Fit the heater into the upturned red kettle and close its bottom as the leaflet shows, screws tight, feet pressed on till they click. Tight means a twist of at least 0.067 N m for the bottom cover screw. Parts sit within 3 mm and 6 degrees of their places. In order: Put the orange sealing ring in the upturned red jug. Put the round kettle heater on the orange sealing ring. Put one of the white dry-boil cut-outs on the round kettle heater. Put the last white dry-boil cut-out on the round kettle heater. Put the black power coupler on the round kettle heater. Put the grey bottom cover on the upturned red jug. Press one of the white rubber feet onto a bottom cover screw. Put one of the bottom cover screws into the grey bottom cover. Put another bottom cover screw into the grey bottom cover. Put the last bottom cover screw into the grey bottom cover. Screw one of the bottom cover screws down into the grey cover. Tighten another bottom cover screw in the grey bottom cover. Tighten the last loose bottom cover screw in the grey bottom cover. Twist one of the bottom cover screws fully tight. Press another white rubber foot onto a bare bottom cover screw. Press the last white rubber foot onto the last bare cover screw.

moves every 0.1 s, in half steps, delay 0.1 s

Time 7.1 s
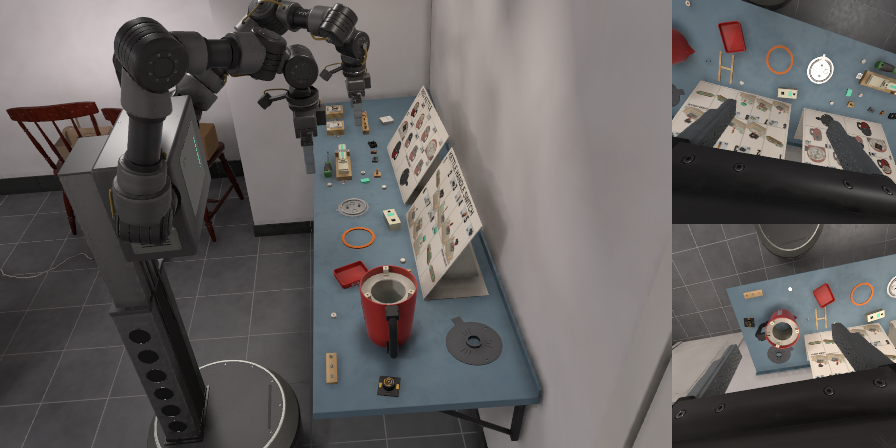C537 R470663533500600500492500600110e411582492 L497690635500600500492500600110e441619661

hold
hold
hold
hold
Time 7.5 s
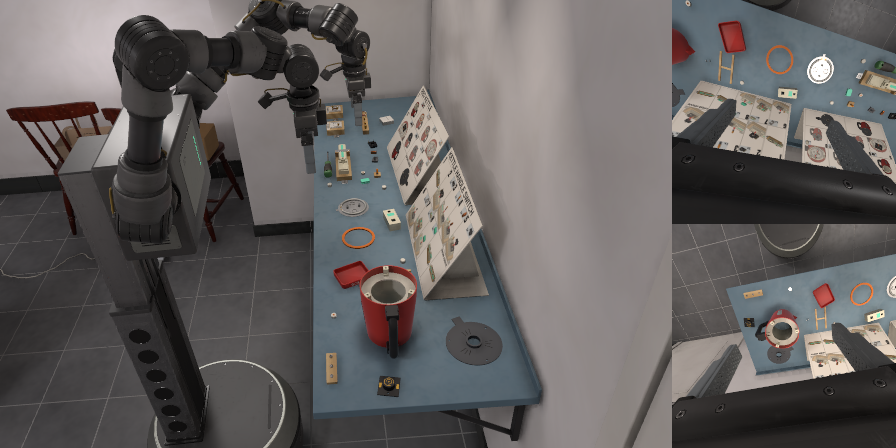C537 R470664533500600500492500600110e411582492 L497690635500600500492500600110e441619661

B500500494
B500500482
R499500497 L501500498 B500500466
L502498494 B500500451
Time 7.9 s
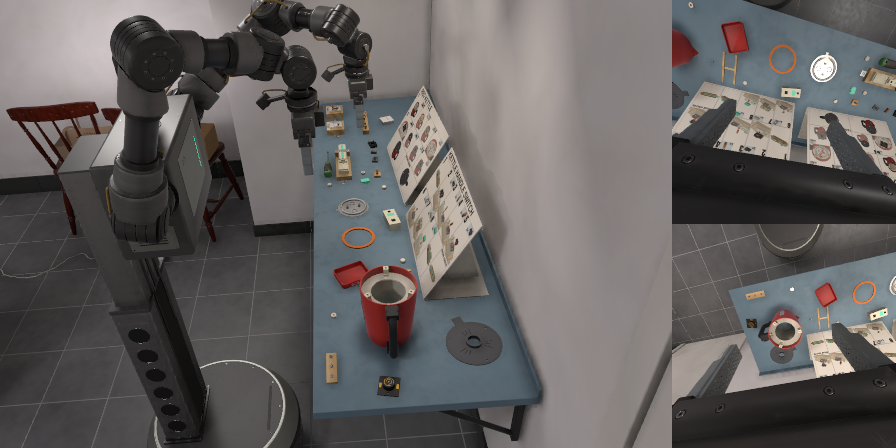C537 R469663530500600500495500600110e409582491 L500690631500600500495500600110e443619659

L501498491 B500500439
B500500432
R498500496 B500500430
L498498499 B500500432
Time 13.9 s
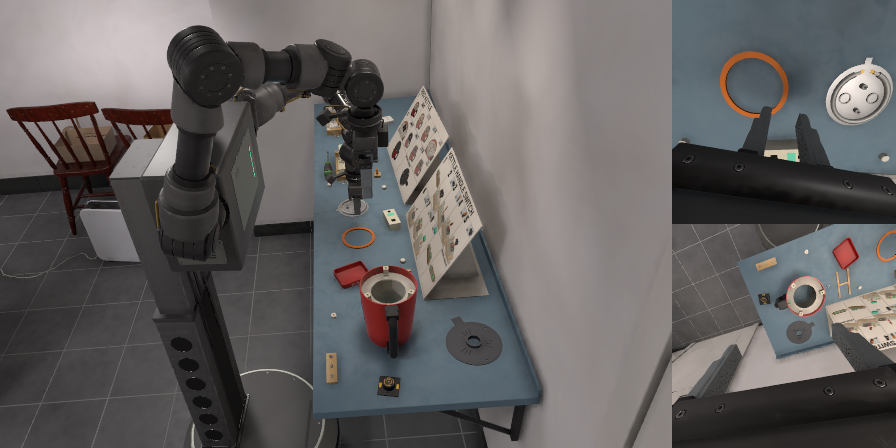C537 R502663506500600500505500600110e438582473 L493784642500600500505500600031e471680687

L501508498e499504502
hold
hold
hold
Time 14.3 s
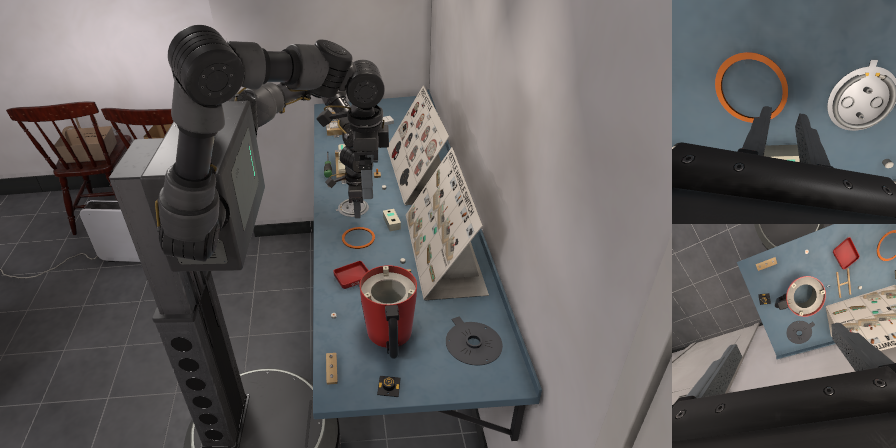C537 R502664505500600500505500600110e438582473 L493785642500600500505500600031e471681687

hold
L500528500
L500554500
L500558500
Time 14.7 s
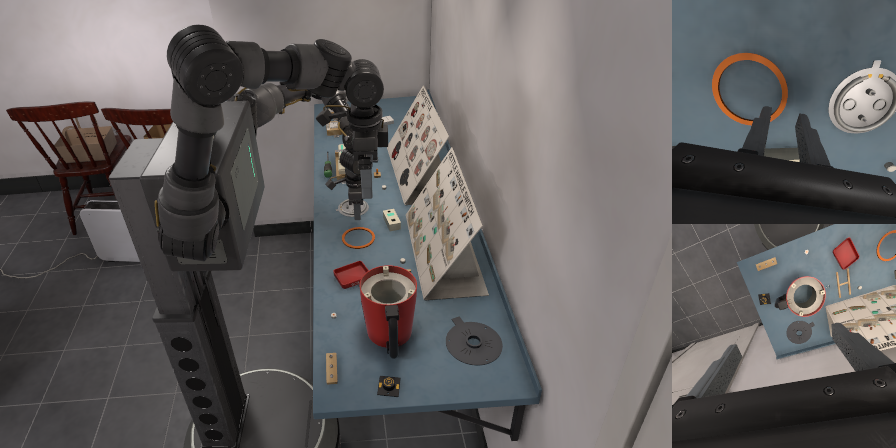C537 R502663505500600500505500600110e438582473 L493789642500600500505500600031e471682686

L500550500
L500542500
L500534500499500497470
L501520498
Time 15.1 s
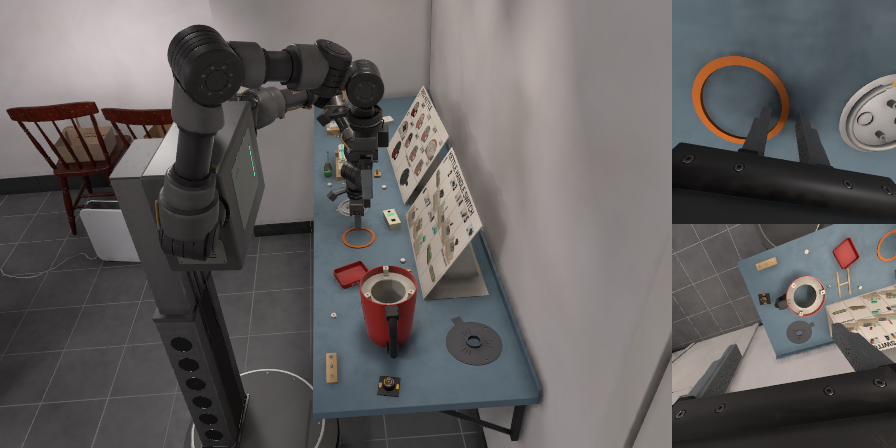C537 R502664506500600500505500600110e438582473 L493800642500600500505500600031e473689684

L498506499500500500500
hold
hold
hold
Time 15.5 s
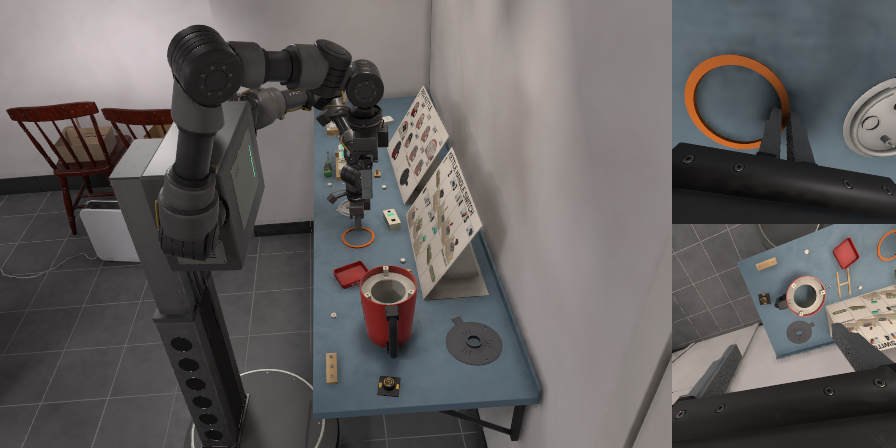C537 R502664506500600500505500600110e438582473 L493802642500600500505500600008e473690683

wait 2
R500520471500520500500e512508467 L500470500
R499540440500540500500e526518431 L501436498e494460513
R500552416500554500500e536530406 L502412487e498448511
R501558405500560500500e539542394 L505404474502504501500e505446503
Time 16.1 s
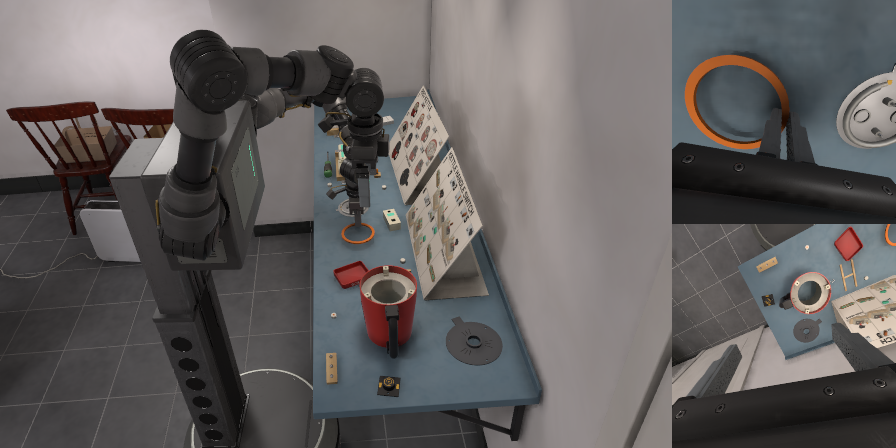C537 R502668500500600500519500598110e441584466 L493795643501600500505500600008e472686685

R499562403500566500500e540552389 L512406457500524500500e522450488
R500560409500568500500e536562392 L514414442501548503500
R500562409500570500500e534572391 L519424428501560503500
R503562408500568500500e530578397 L521434421500560500500
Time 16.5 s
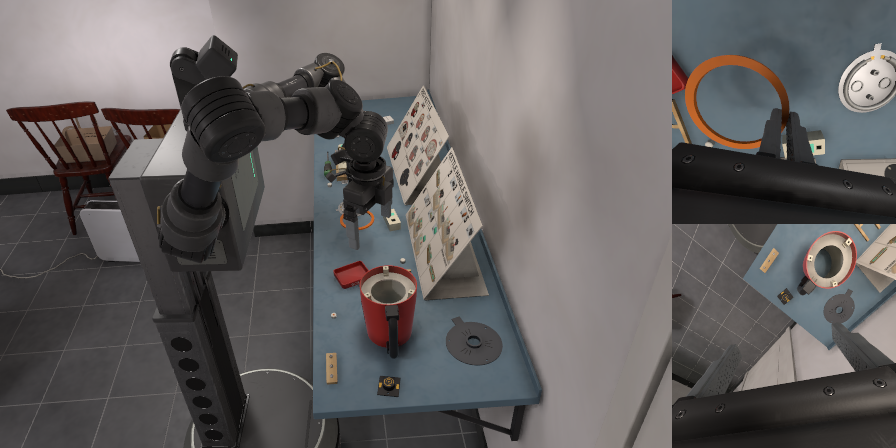C537 R502682478500600501567500574110e451599436 L496773632500600500528500596008e479673680

R502560406498570499500e517576408 L522438416500558500500
R500560406497574501500e504564426 L520438415502556501500
R499560408499576502500e491554437 L521436413500546500500
R498560410500576500500e485550442 L522438416500534500500
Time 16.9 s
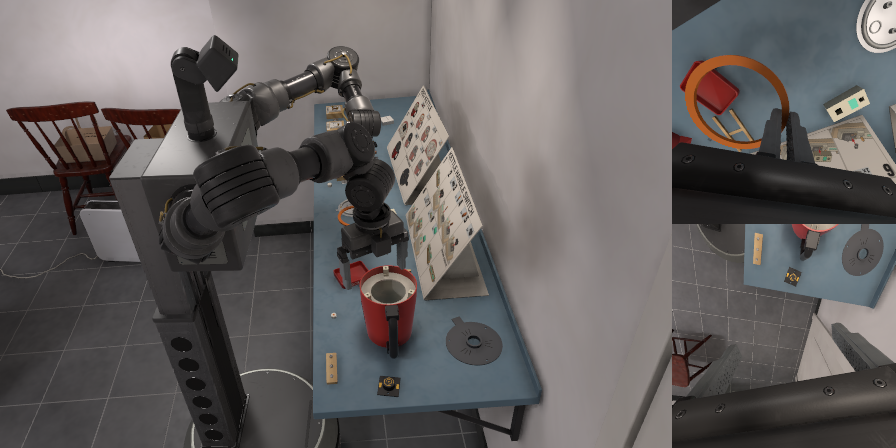C537 R503695458500600500596500529110e453613419 L501760614500600500565500576008e491664666

R498562410498576499500 L523442415499528502500
R500560409498576499500 L522448412499526502500e539440413
R501560407500578500500 L523456407500526500500e536442406
R501560407500576500500 L526462402500526500500e532458404
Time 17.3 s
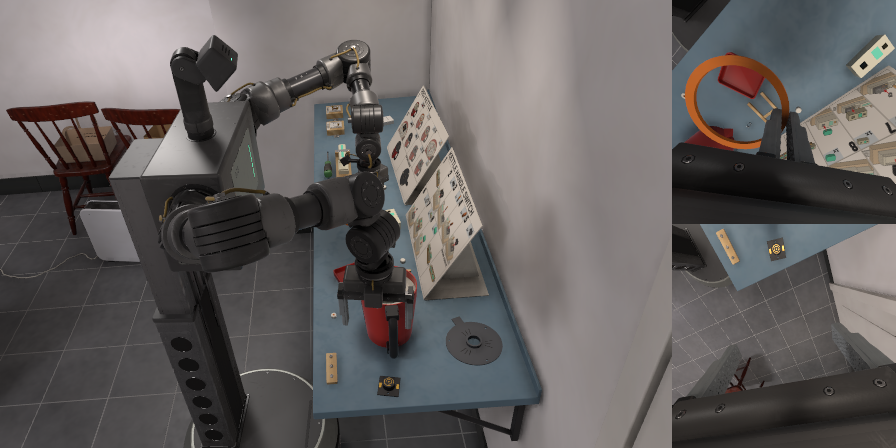C537 R502707441500600500598500479110e450622410 L505749598500600500578500563008e498655653

R500552421498566499500e486558460 L524474398500520500500e530478405
R499540440498552499500e490552467 L526484400498512499500e525488404
R500522467498530499500e495532482 L526496400498510499500
L526504400500508500500
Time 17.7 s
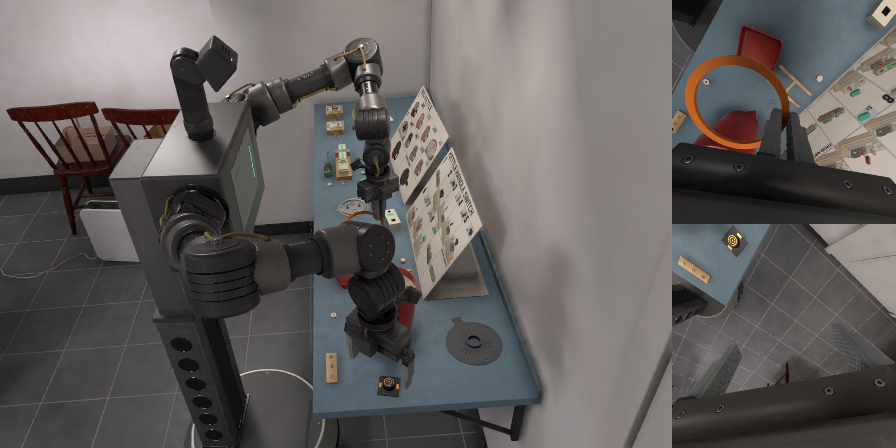C537 R502718423500600501576501435110e447634402 L510743577500600500586500551008e505649632

L526512400
R501498503500500500500 L527516401498500499500
R500500500 L526518400498496499500
L526518400498492499500
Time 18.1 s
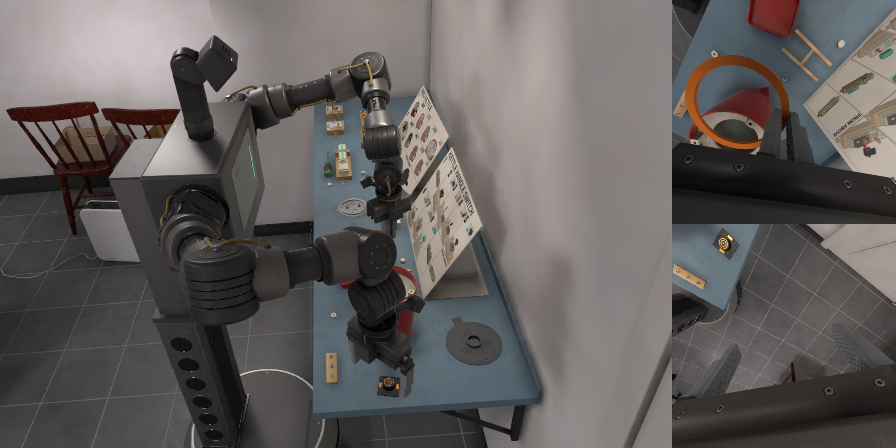C537 R503719422500600500573500431110e447635401 L517746552499600500588500548008e508653605

L525522401498492499500e491518398
L524526413499492497500e486522405
L515534445
L506538480
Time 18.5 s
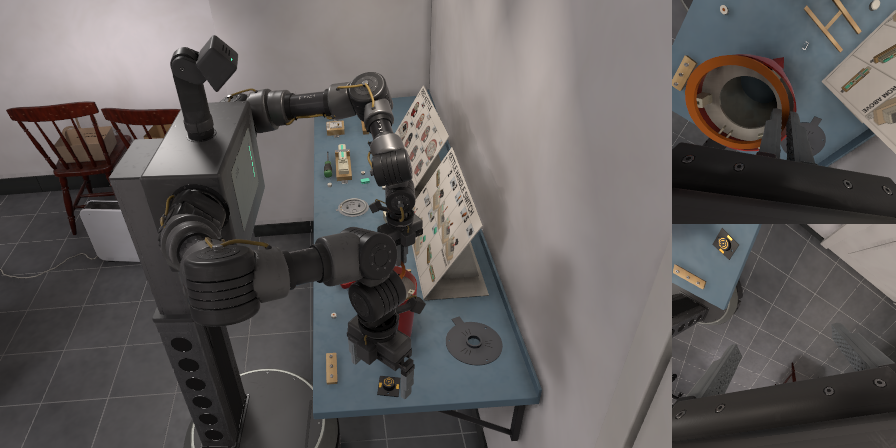C537 R503719422500600500573500432110e447635401 L521750534499600500585500552008e507657589

L504526498
L502510504
hold
hold
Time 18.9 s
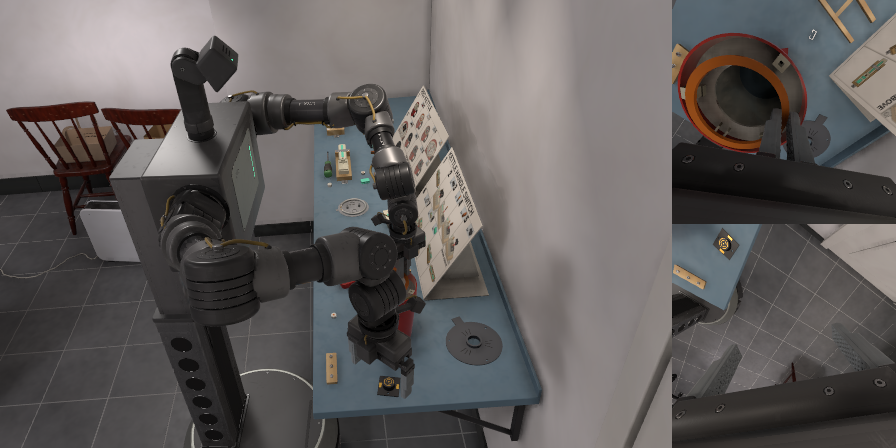C537 R503719422500600500573500432110e447635401 L522755531500600500585500553008e506661585

hold
hold
L502500501
L506502502
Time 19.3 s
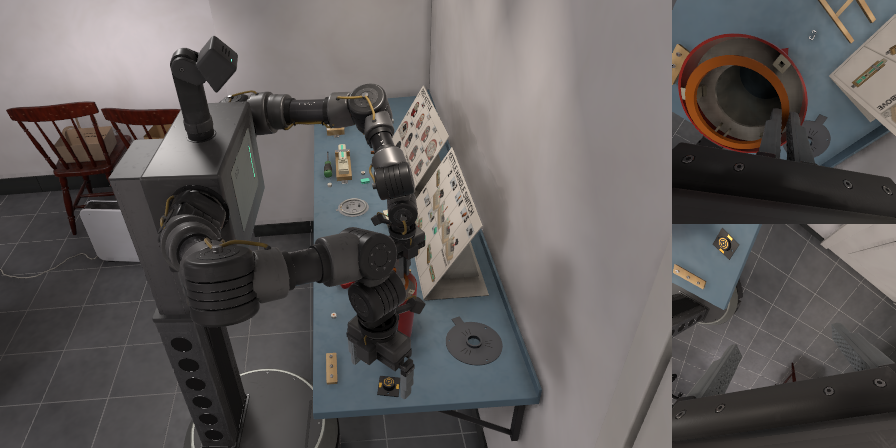C537 R503719422500600500573500432110e447635401 L522755531500600500585500553008e506661585

L507506500
L504508501
L503508499
L500510500
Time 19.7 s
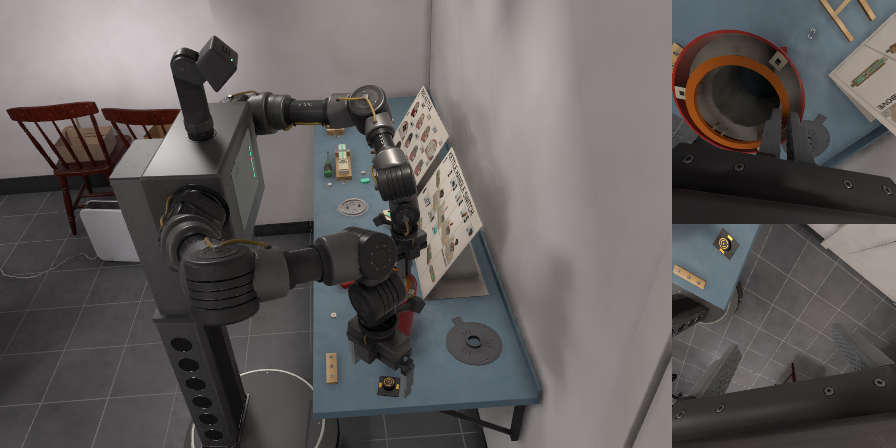C537 R503719422500600500573500432110e447635401 L523757531500600500585500553008e506662585

L500510500
L499510502
L500510500
L500510500
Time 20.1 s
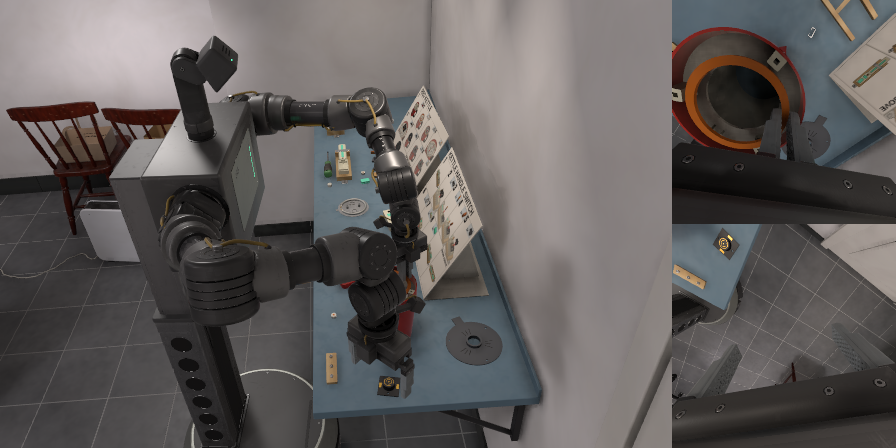C537 R503719422500600500573500432110e447635401 L523759531500600500585500553008e507664584

L500510500
L500510500
L500510500
L500498500
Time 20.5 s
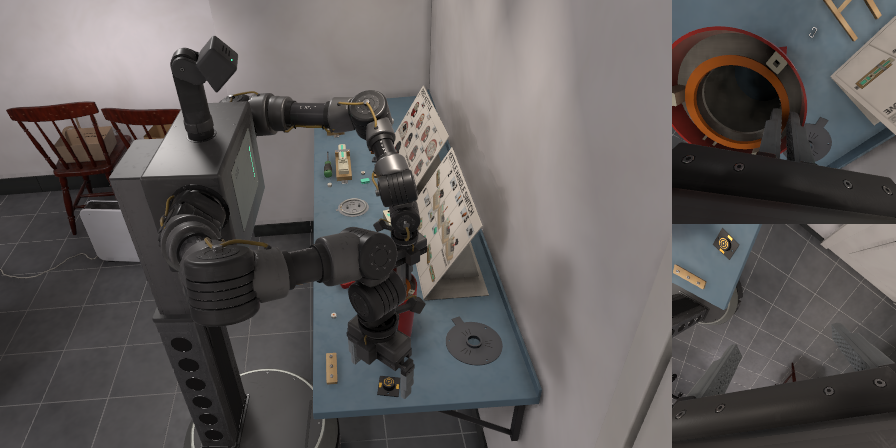C537 R503719422500600500573500432110e447635401 L524761531500600500585500553008e507665584

hold
hold
hold
hold
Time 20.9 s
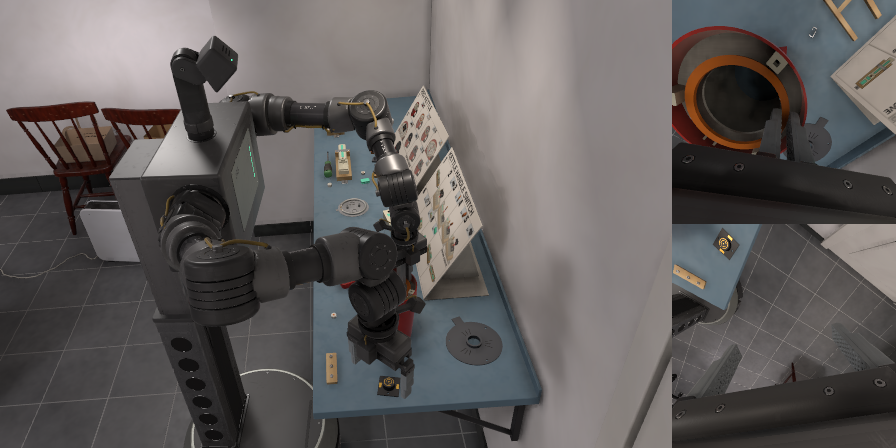C537 R503719422500600500573500432110e447635401 L524760531500600500585500553008e507665584

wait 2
L497500501
L496498502
L496502502
L499508502
L500510500
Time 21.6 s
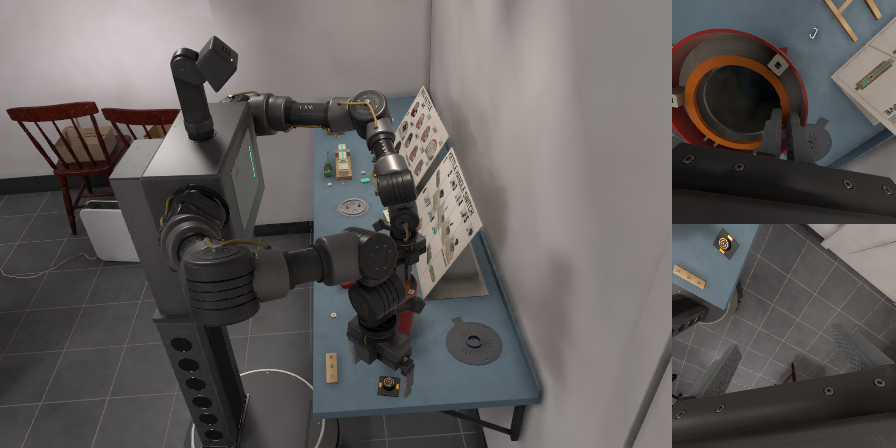C537 R503719422500600500573500432110e447635401 L523761531500600500585500553008e507665585

L500510500
L500510500
L499510502
L499506502
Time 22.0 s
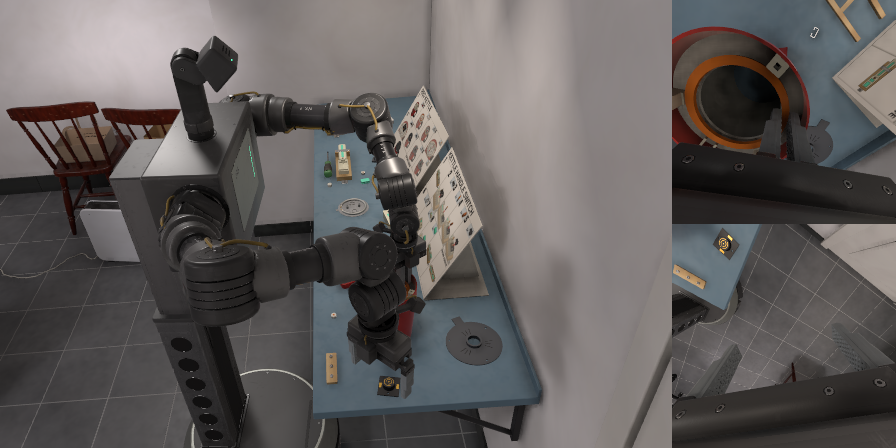C537 R503719422500600500573500432110e447635401 L523763531500600500585500553008e507667584

L499500502
hold
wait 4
L500500500500500500515
L500500500500500500508
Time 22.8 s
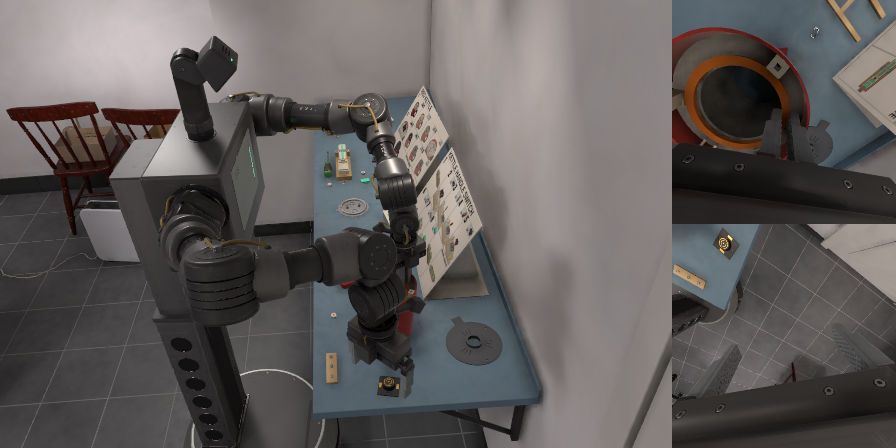C537 R503719422500600500573500432110e447635401 L523763531500600500585500553008e507667584

hold
hold
hold
hold
L499466502
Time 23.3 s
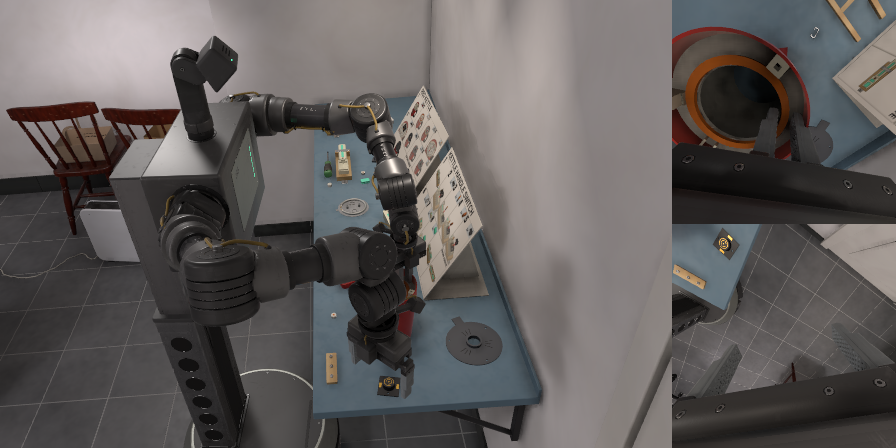C537 R503719422500600500573500432110e447635401 L523763531500600500585500553016e507667584

L498434506
L493426529500502500500
L487440556500506500540
L481466583499508502540
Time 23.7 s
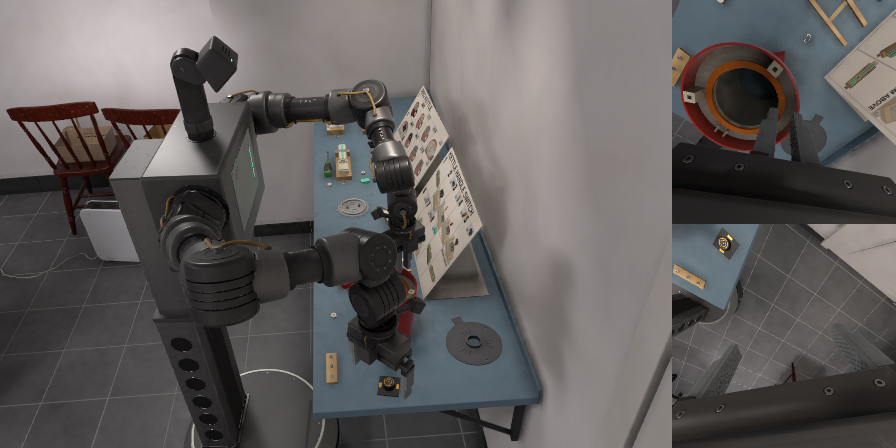C537 R503719422500600500573500432110e447635401 L522751535501600500585499552016e507660588

L478488603501508503540e509480602
L475500610502508501540e504484603
L474500612500508500540e498486609
L473500609500504500540
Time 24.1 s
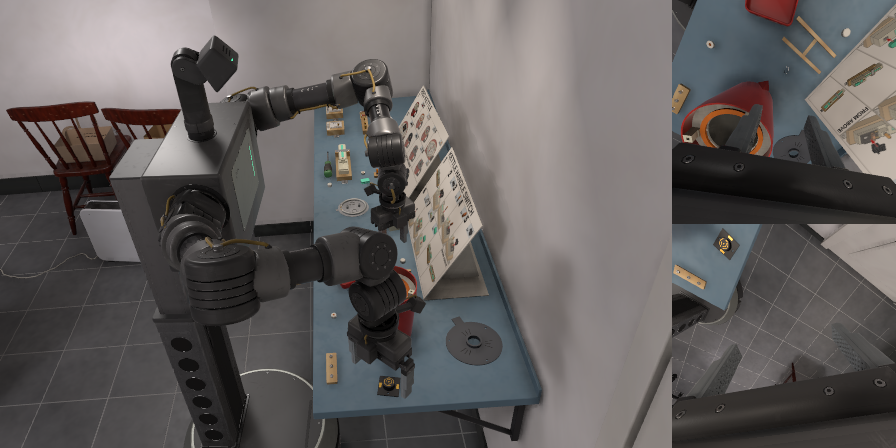C537 R503719422500600500573500432110e447635401 L516748560501600499589500546067e508654615

L471502608502498501540
L473504609501492503529
L475506610501488503500
L475510610502486501500e468500599
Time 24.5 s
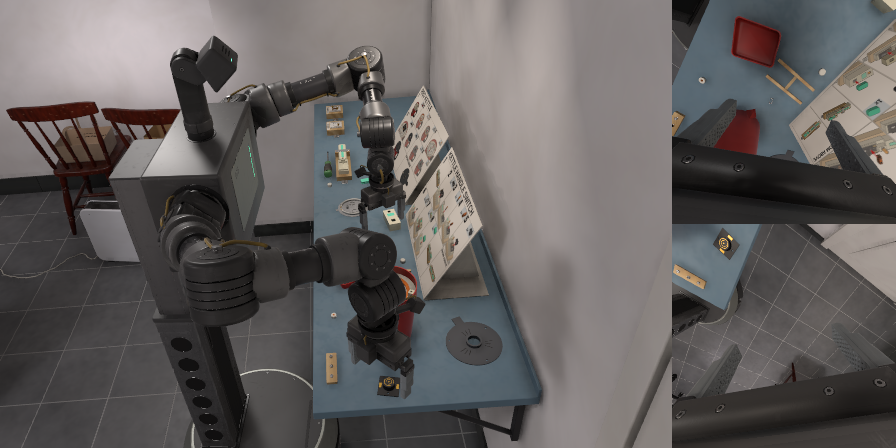C537 R503719422500600500573500432110e447635401 L511748580500600499587500549110e506654632

L473514609502484501500
L474516605500478500500
L474522605500474500500
L475526606500468500500
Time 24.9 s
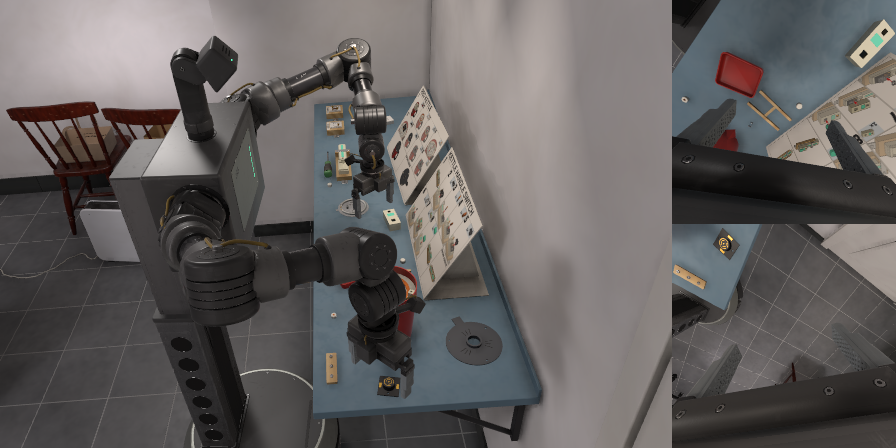C537 R503719422500600500573500432110e447635401 L505752606500600500578500563110e495657660

L475530606502464501500e440522587
L476534604502462501500e435524584
L476538602500462500500e428528580
L475542599500460500500
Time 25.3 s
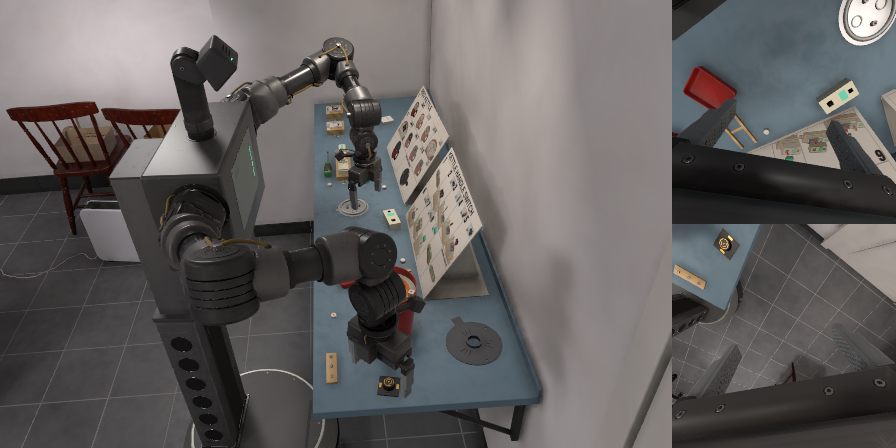C537 R503719422500600500573500432110e447635401 L501758626500600500560500580110e484661674

L475542599500458500500
L477542600500454500500
L476544602501450498500
L476544602501448498500
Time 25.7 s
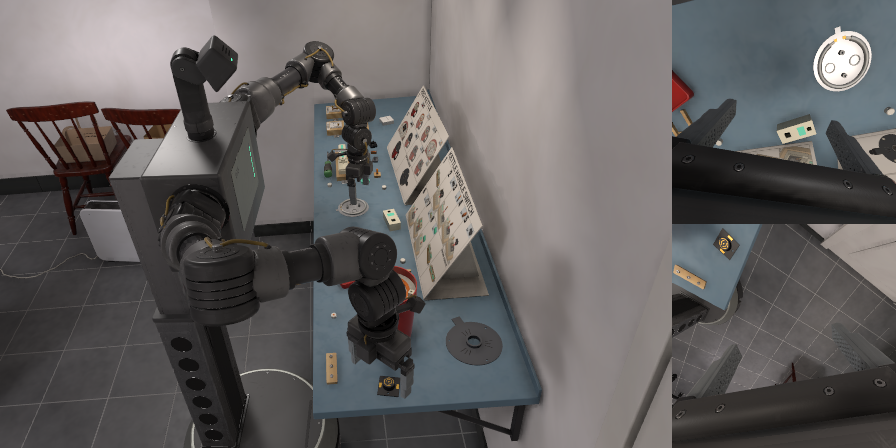C537 R503719422500600500573500432110e447635401 L495769650500600499526501596110e462670692

L476542597502448501500
L476544597502448501500
L480546592500450500500
L486550561501468498500
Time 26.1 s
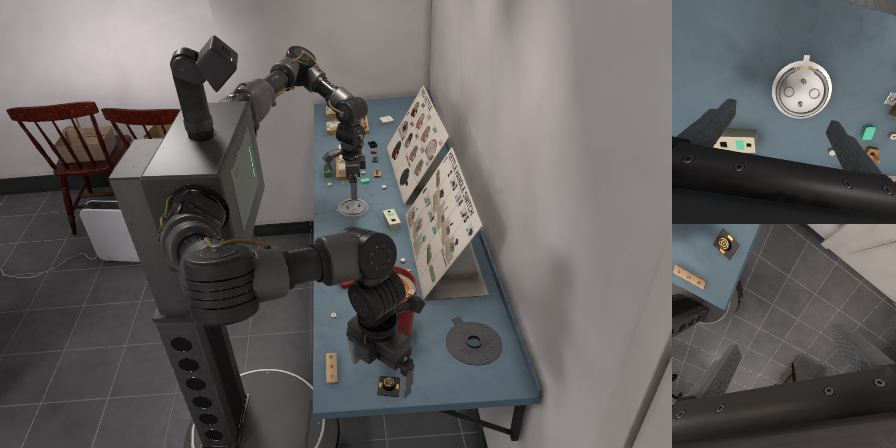C537 R503719422500600500573500432110e447635401 L490777668500600500493500600110e451674698

L493548529501486498500
L498530506
hold
hold
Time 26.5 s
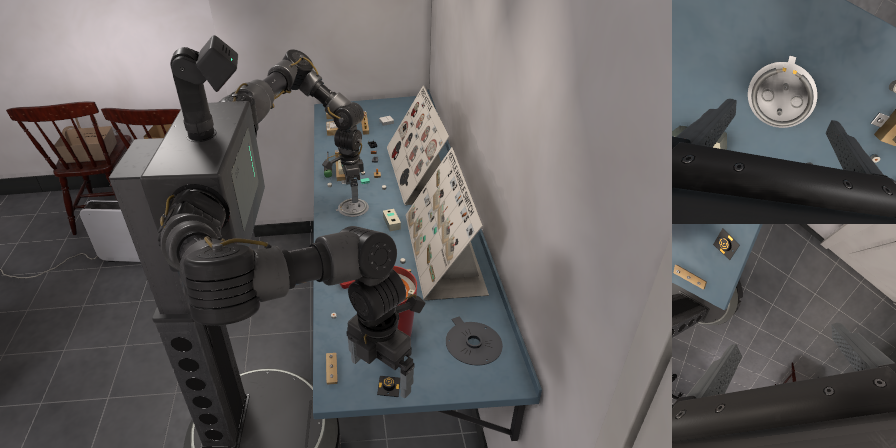C537 R503719422500600500573500432110e447635401 L489786674500600500482500598110e448677699

hold
L500526500e508516496
L503552499e518528491
L503558499
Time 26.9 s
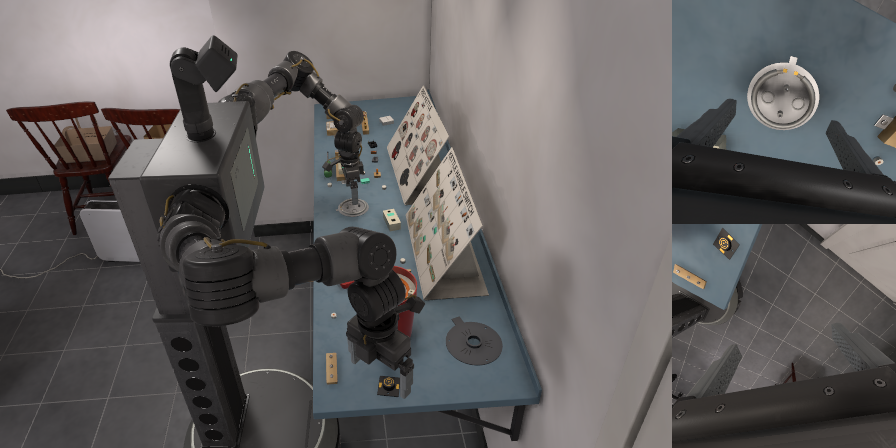C537 R502719422500600500573500432110e447635401 L489789674500600500482500598110e449679699

L503548499
L501540498
L498532499500500500476
L498520499
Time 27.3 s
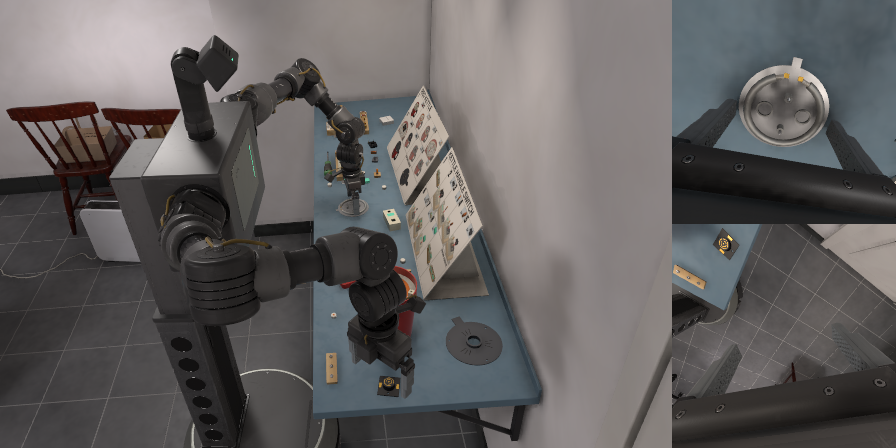C537 R503719422500600500573500432110e447635401 L489800674500600500482500598110e454685696

hold
hold
hold
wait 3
L500466500
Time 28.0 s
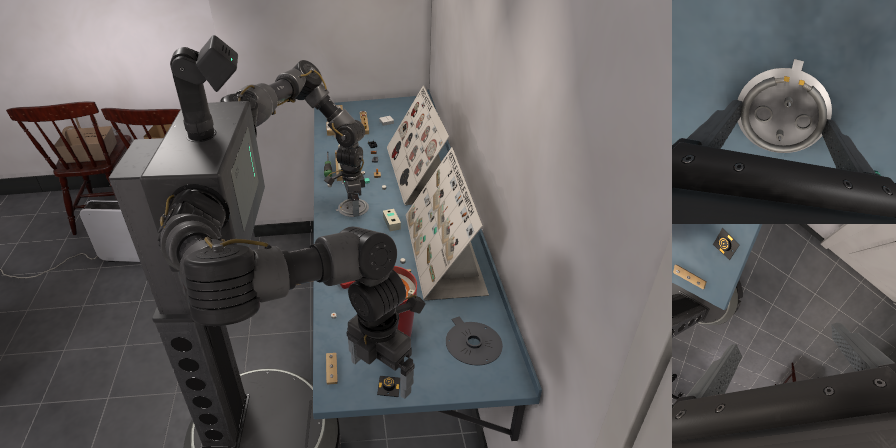C537 R503719422500600500573500432110e447635401 L489801674500600500482500598098e454685695

L499432497500502500500
L503410485500504500500
L503406471500514500500
L506420458500544500500
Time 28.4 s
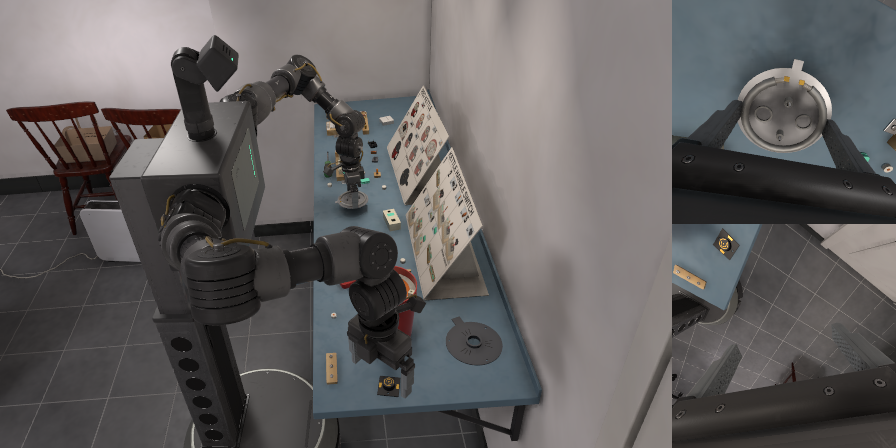C537 R503719422500600500573500432110e447635401 L490787672500600500485500599098e449679699

L509442451500574500500e519480493
L511458440499590502500e535482487
L511464433499592502500e547482480
L510466427500592500500
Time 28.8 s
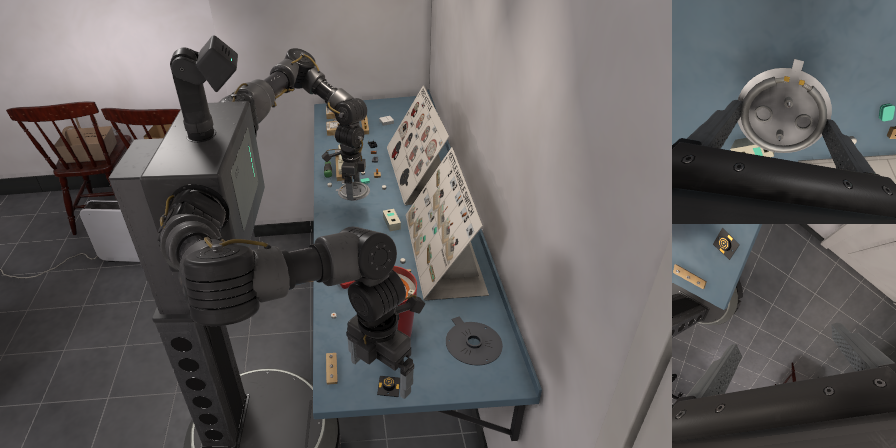C537 R503719422500600500573500432110e447635401 L491776662500600500531500595098e452676697

L511466426500592500500
L511468426500592500500
L511468426500590500500
L510466423500590500500e563478460
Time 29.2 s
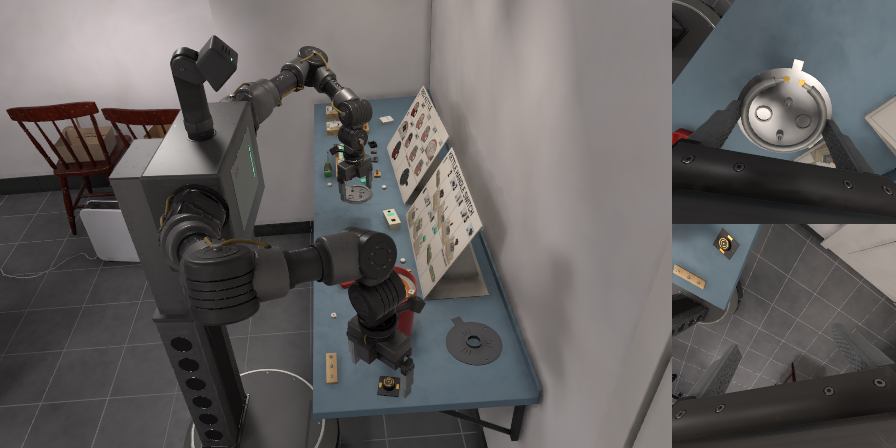C537 R503719422500600500573500432110e447635401 L493769647500600500584500554098e463673692

L513466420500592500500e567472453
L512464417500592500500
L511464414500592500500
L512464412500592500500
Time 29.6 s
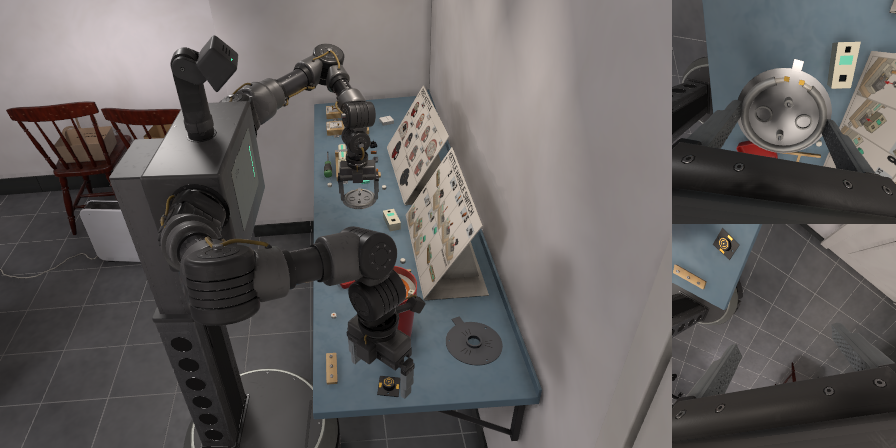C537 R503719422500600500573500432110e447635401 L496761628500600500598500480098e481667678

L514470413500590500500e566462422
L514472413500592500500e563452412
L512474412500592500500e556460412
L511474407499592502500e550472411
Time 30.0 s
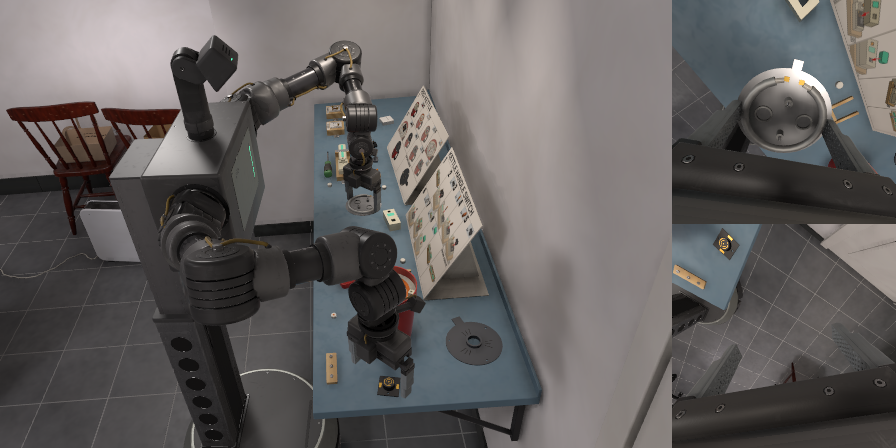C537 R503719422500600500573500432110e447635401 L499754609500600501562500422098e495659660

L515476402499590502500e545476410
L516480396498592499500e542482403
L516484396498590499500e536484399
L517488391500592500500
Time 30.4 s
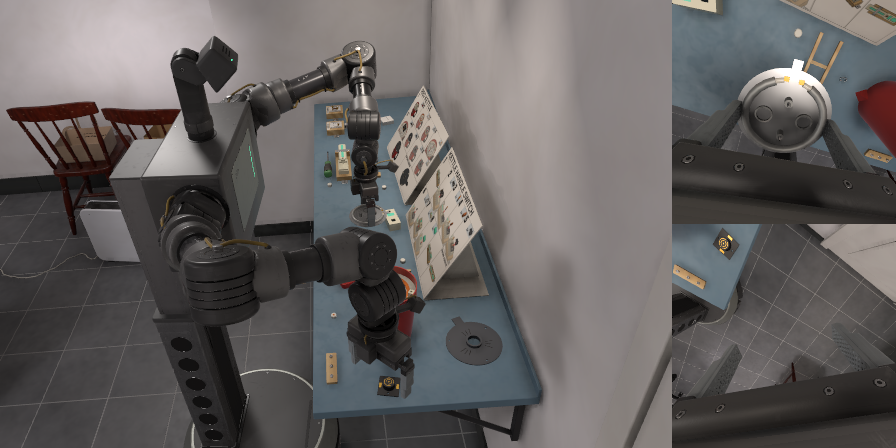C537 R503719422500600500573500432110e447635401 L502750590500600500508500400098e502655645

L516490388500590500500
L516494388498588499500
L516496388498586499500
L514498392500576500500e504492390
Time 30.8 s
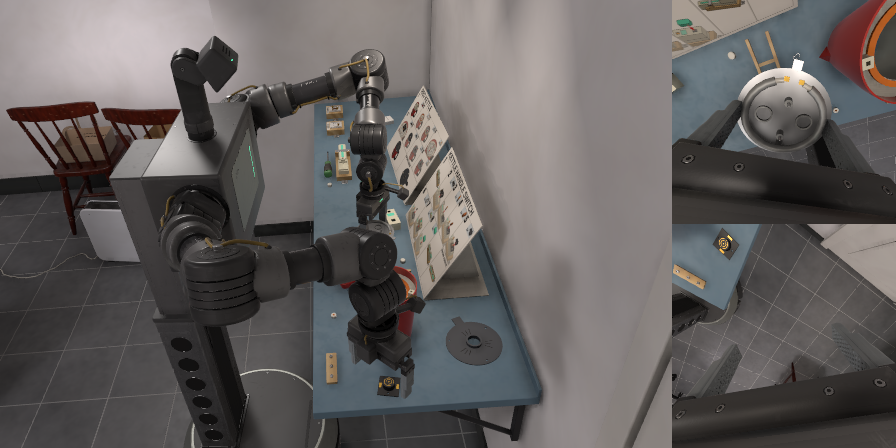C537 R503719422500600500573500432110e447635401 L506749566500600500443500418098e508653621

L515498390500570500500e496490390
L517498391498568499500e490494392
L517500391498568499500e485500396
L515506397498564499500e481510401
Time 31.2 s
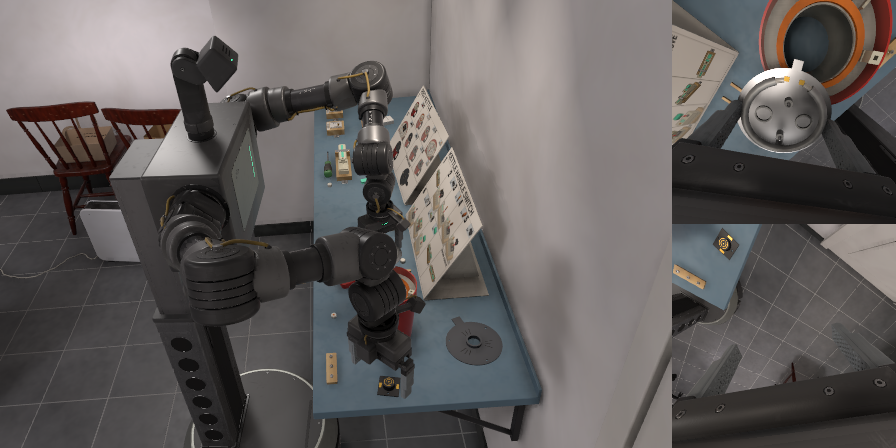C537 R503719422500600500573500432110e447635401 L509749543500600501409500459098e507652597

L514514411498556499500
L509526446498534499500
L502534482
L502526501
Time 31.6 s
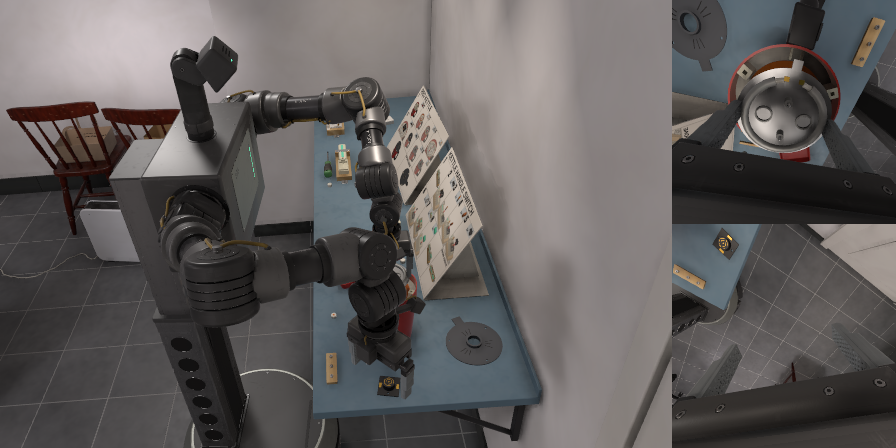C537 R503719421500600500573500432110e447635401 L512753524500600500400500498098e504657579

L501508506
hold
hold
hold
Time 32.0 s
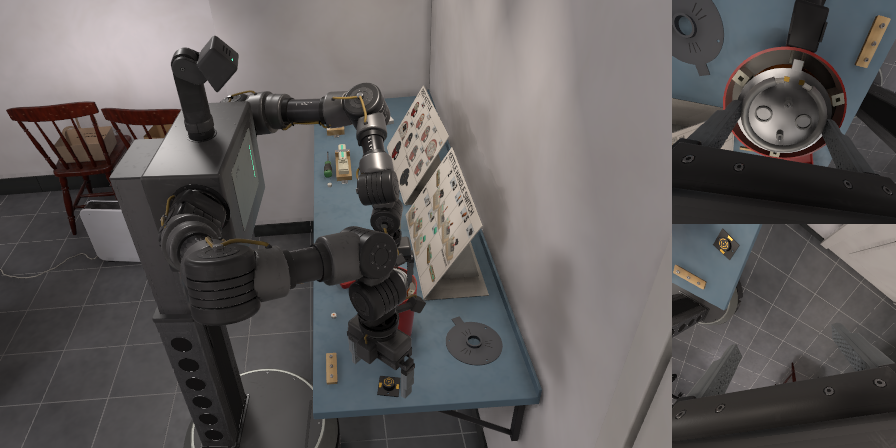C537 R503719422500600500573500432110e447635401 L512755525500600500400500497098e504658579

hold
L499502502
L499504502
L497508501
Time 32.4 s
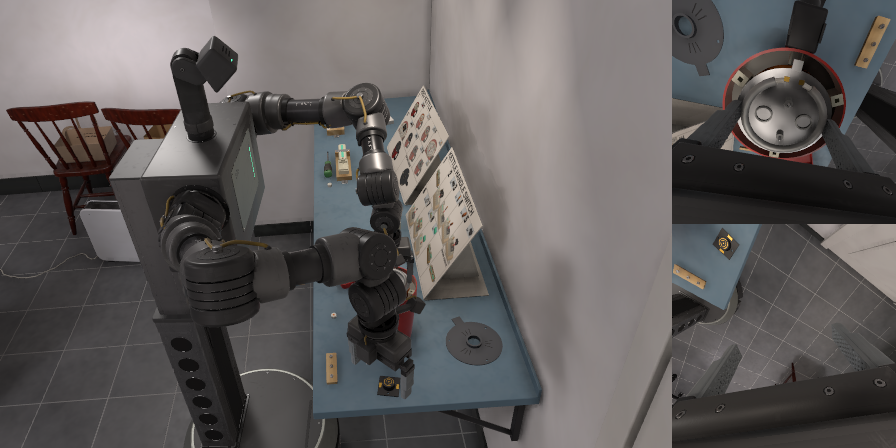C537 R503719422500600500573500432110e447635401 L512756524500600500400500497098e504658579

L498508499
L500508500
L500508500
L499508502
